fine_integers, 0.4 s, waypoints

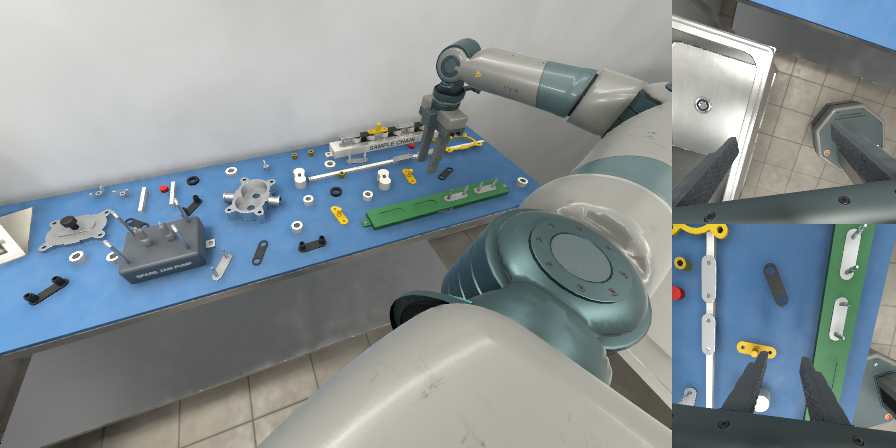R 376 -674 86, 0 0 -100, -89 47 1, 45. L 452 474 307, 0 0 -100, 0 -100 0, 128. Base. Head -44 49. Camera 109 -55 553, 46 -45 -76, -70 -72 0
37584,-67351,8599,16233,-26863,-68,4502,45169,47353,30677,-31413,-18,32,12800,0,0,0,-7725,8627

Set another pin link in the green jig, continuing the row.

54031,-64031,8345,15638,-27201,-10,4502,45087,47367,30700,-31427,-19,7,12800,4,-17,0,-7702,8627
